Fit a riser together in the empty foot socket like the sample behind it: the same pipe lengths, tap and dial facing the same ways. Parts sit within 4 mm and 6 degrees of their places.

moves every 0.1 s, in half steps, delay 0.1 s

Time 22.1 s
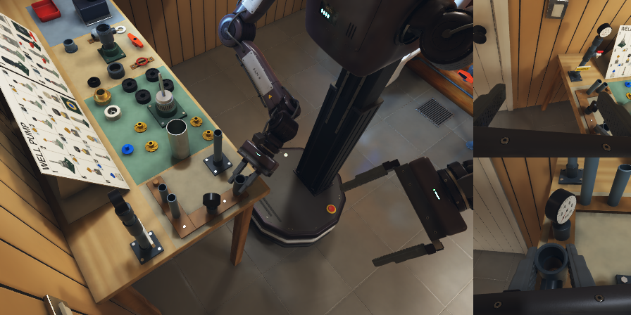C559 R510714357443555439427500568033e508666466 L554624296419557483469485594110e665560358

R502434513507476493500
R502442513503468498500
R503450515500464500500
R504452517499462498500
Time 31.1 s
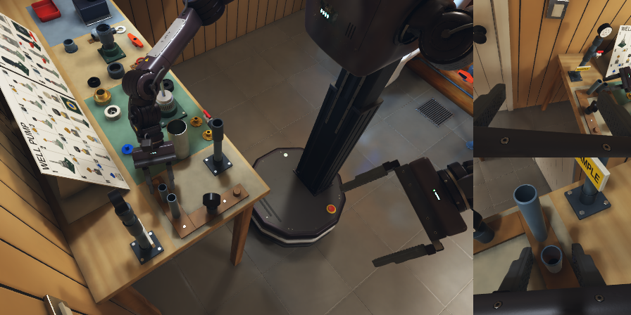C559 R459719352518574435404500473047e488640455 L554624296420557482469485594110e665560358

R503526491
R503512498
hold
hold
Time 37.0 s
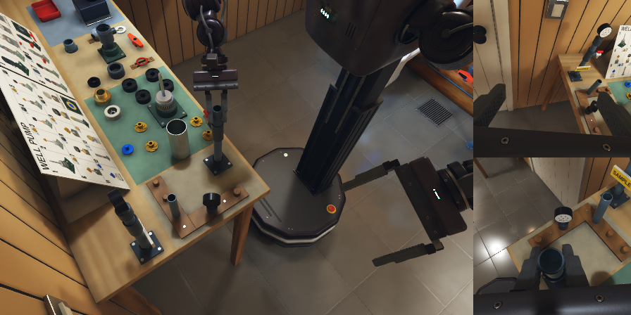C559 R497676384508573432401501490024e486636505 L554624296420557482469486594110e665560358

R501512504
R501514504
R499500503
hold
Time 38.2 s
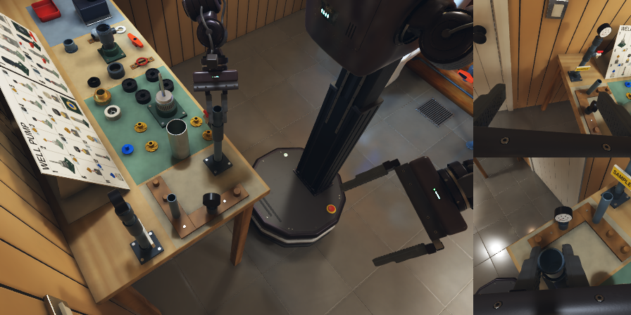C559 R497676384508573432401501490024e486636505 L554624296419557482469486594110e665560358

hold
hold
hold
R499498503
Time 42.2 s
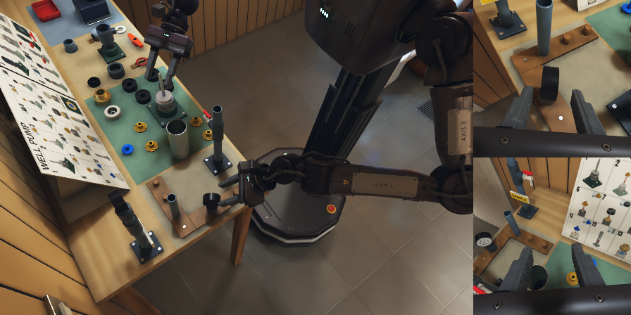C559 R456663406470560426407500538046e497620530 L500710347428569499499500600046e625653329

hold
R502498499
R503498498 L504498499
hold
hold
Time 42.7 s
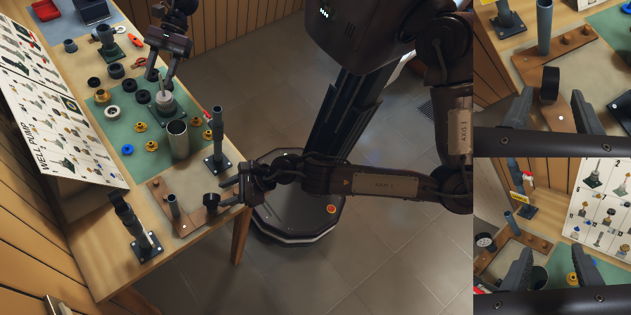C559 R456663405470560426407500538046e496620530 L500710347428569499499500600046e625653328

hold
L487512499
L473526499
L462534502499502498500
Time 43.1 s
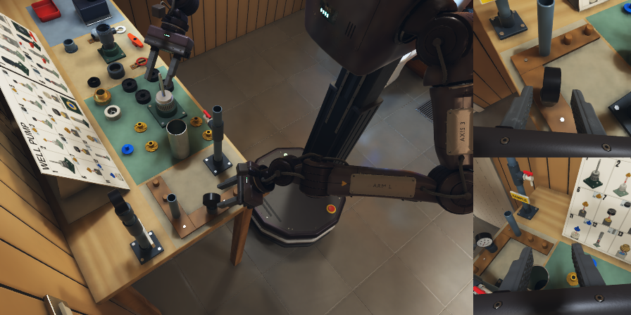C559 R456663405470560426407500538046e496620530 L497713347428569499499500600046e622655330

L461538500
L468530500498500501500
L481520501
L491508501
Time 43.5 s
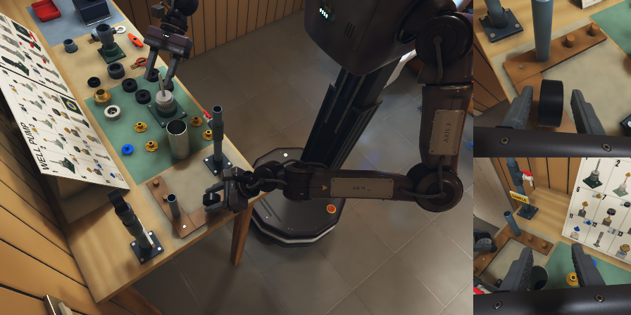C559 R456663405470560426408500538046e496620530 L489720347428570499499501600046e615659333

L500502500
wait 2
L503498501500500500460
L503498501500500500460
L503498501500500500460
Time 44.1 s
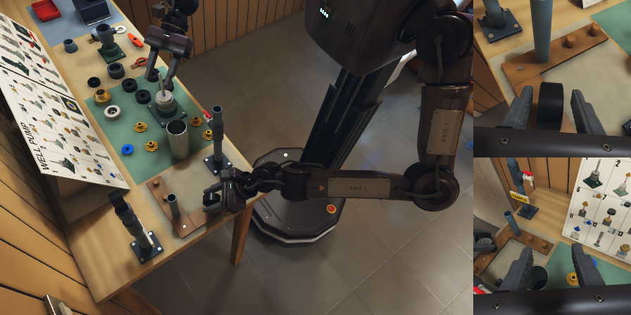C559 R456663405470560426407500538046e496620530 L489720347428570499499501600046e614660333

hold
L503498501500500500460
L502498499501500502471
hold
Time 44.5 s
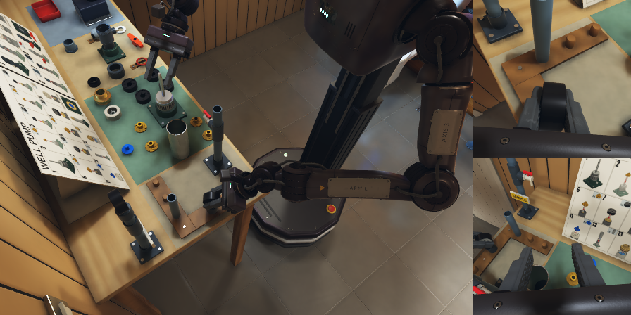C559 R456663405470560426407500538046e496620530 L489720347428570499499501600022e614659333

L501498502500500500500
hold
L503490501
L503480501
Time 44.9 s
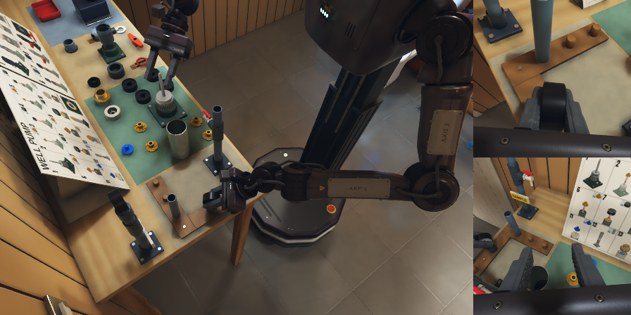C559 R456663405470560426407500538046e496620530 L489720347428570499499501600022e614659333

L501468502
L502456503
L501436509500506500500
L502420518502512499500
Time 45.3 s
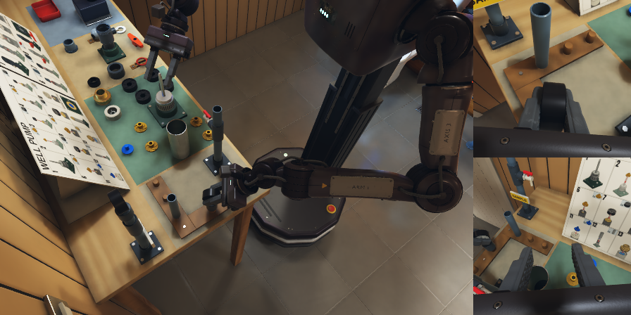C559 R456663405470560426407500538046e496620530 L489712347428570499500501600021e615657330

L504410531502522499500
L506406544500532500500
L506404552500536500500
L506404554500536500500e460480484
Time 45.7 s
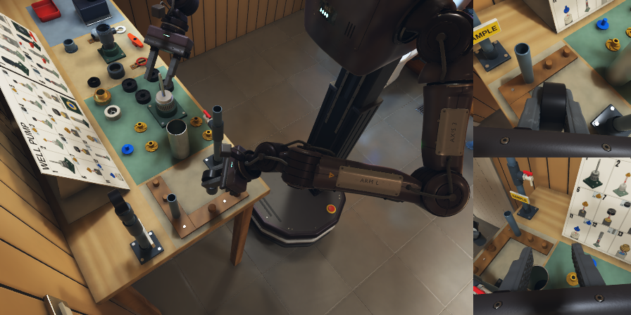C559 R456663405470560426407500538046e497620530 L490692355429570513519501598021e611651325

L506406554502536499500e452480487
L507406553502538499500
L507404553500538500500
L507404553500538500500e439456481
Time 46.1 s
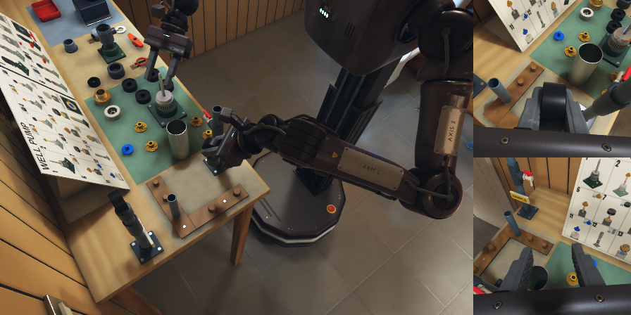C559 R456663405470560426408500538046e496620530 L491672367436570532545500589021e600646322

L509406555500538500500e441434475
L510410556500536500500e446418474
L511422558502536499500e450420481
L511438558502534499500e453430491
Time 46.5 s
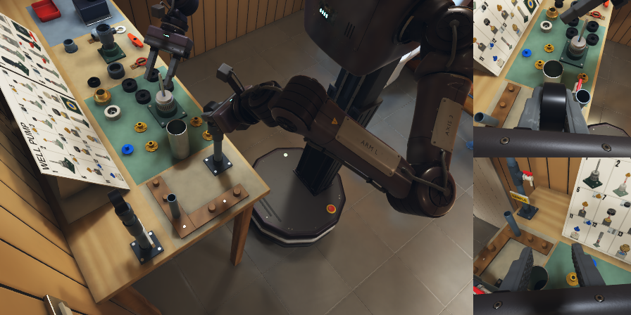C559 R456663405470560426408500538046e497620530 L492652379447570548567501574021e589630317

L509464552499526498500e466450497
L508492543497516499500e474468501
L507518534500512500500e483492504
L507532524500510500500
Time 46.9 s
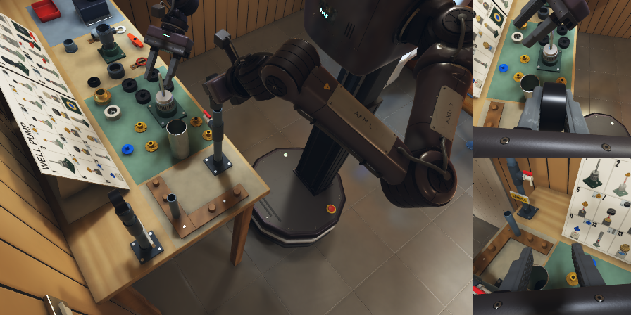C559 R456664405470560426408500538046e496620530 L493647390457571556579500561021e583622317

L505522511
L504506502
hold
hold
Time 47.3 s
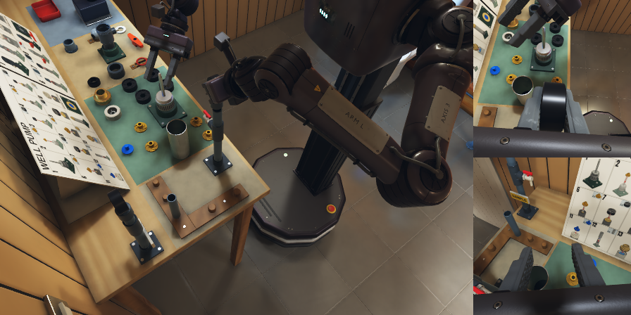C559 R456663405470560426407500538046e496620530 L493651392459571557581500558021e583623317

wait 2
L503500498
L503506498499498498500
L503510498
L503510498
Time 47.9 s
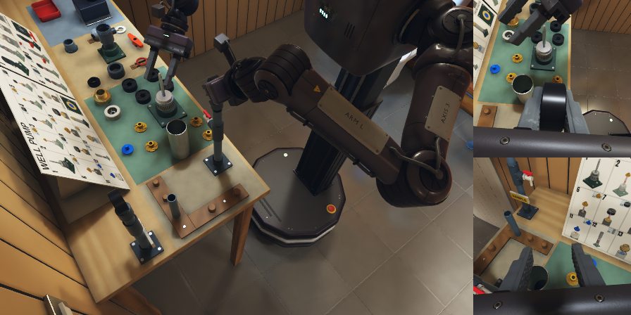C559 R456663405470560426407500538046e497620530 L493652392459572556581500559021e583624317

L503510498
L504510499
L504508499500498500500
L504508499
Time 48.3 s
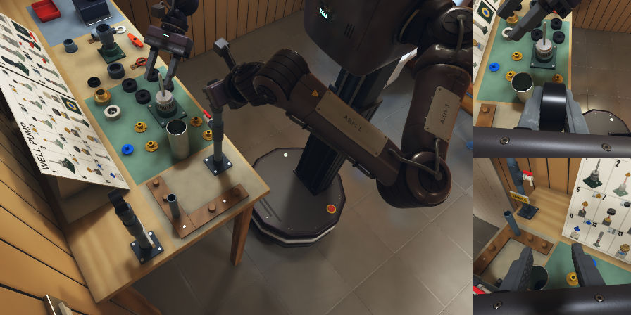C559 R456663405470560426407500538046e497620530 L493655392459572556580500559021e584625317

L504510499
L503510498
L503508498
L505508497503500501500
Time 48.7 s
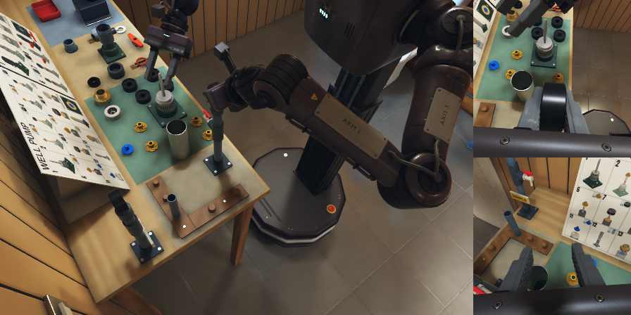C559 R456663405470560426407500538046e497620530 L493657391459572556580500560021e584626317

L505508497
L505508497
L506508498501500502500
L504510499
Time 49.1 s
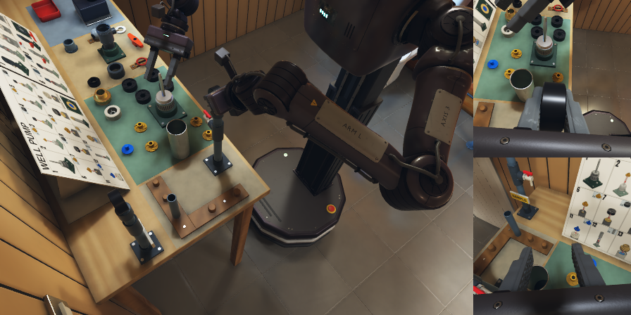C559 R456663405470560426407500538046e497620530 L494660391458571557580499560021e586627317

L504510499501500502500
L504508499
L504514499
L502498499
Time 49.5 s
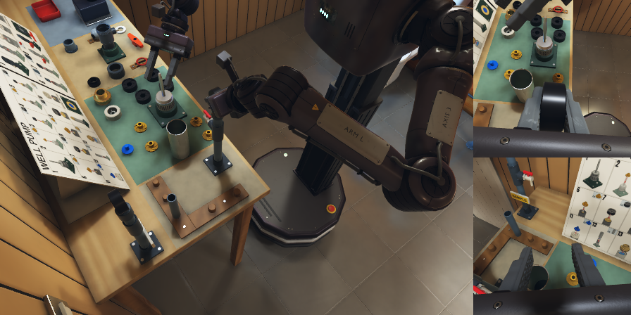C559 R457663405469560426407500538046e496620530 L494660391457570558580500560021e587628317

hold
hold
hold
hold
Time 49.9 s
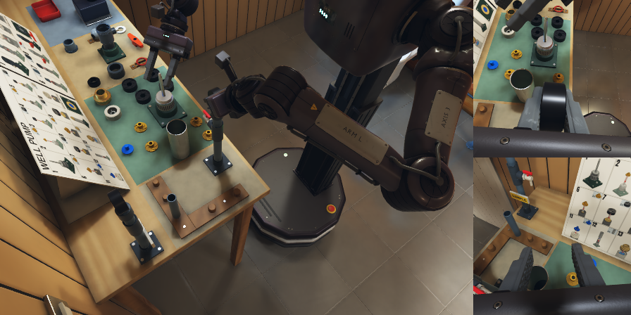C559 R456664405470561426407500538046e496620530 L494660391458570558580499560021e587628317

hold
hold
hold
L503498501500500500524
hold
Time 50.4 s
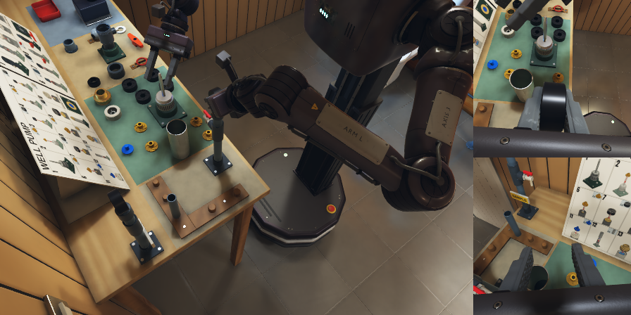C559 R456663405470560426407500538046e496620530 L494660391458570557580499560021e587628317

hold
hold
hold
hold
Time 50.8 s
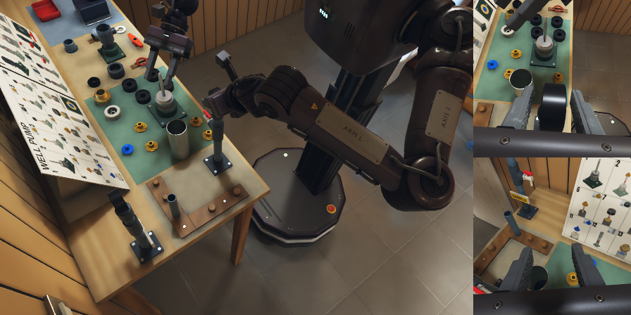C559 R456663405470560426407500538046e496620530 L494660391458570557580499560045e587628317

L507492493
L515480483
L525464469
L535450456
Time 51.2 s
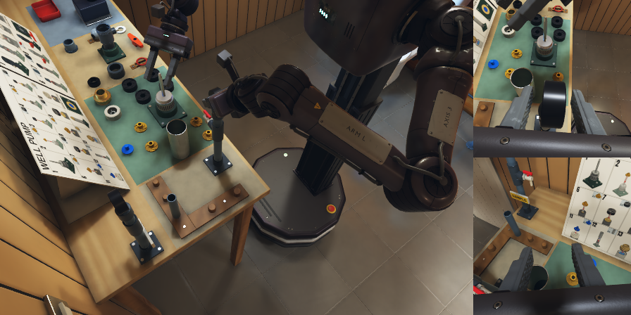C559 R456663405470560426407500538046e497620530 L496657388458570557580499560045e590626315

L543444449
L544446443
L544452443
L542458445
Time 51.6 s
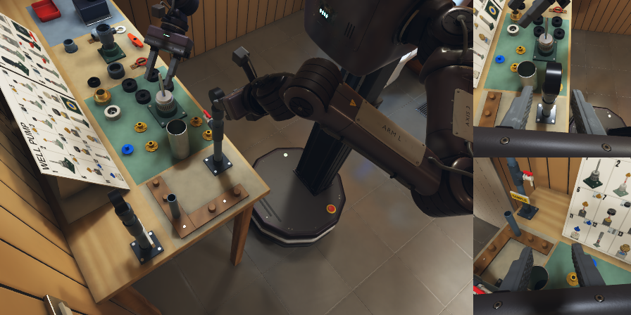C559 R456663405470560426407500538046e497620530 L504646377458570557580499560045e600620312

L536468453e542470491
L526478470e532470493
L514488485e515484497
L507496495e502494499
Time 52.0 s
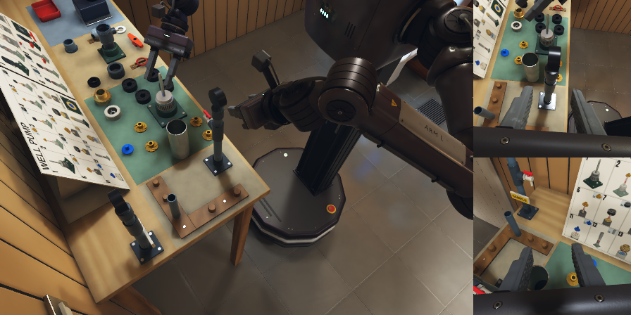C559 R456663405470560426407500538046e496620530 L511640368458570557580499560045e608614310

hold
hold
hold
hold
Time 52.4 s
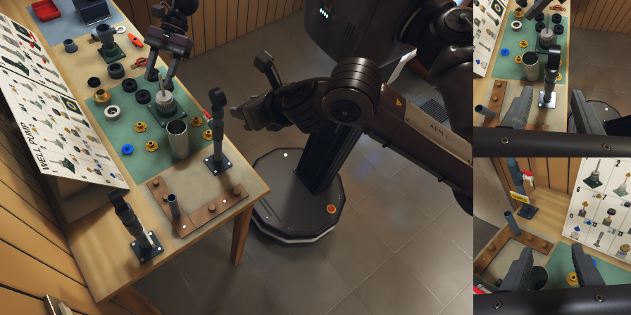C559 R456663405470561426407500538046e496620530 L511640367458570557580499560045e608614310

hold
hold
hold
hold
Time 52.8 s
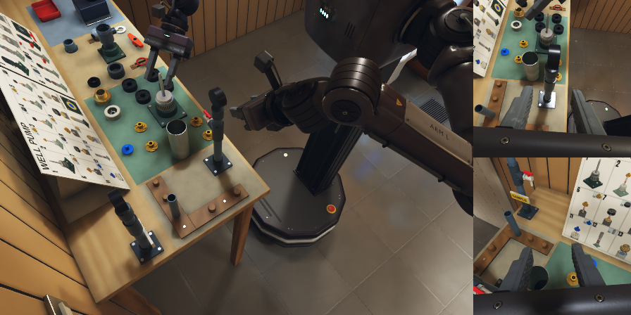C559 R456663405470560426407500538046e496620530 L511640367458570557580499560045e608614310

hold
hold
hold
hold
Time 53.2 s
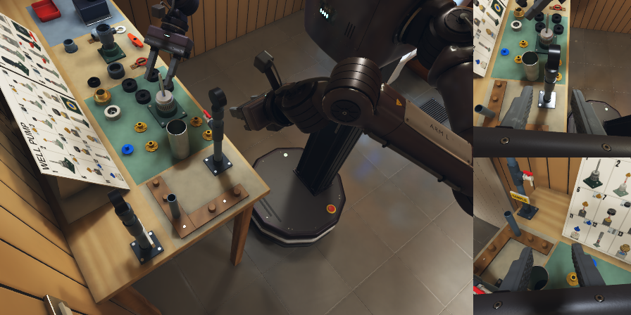C559 R456663405470560426407500538046e496620530 L511640367458570557580499560045e608614310

done
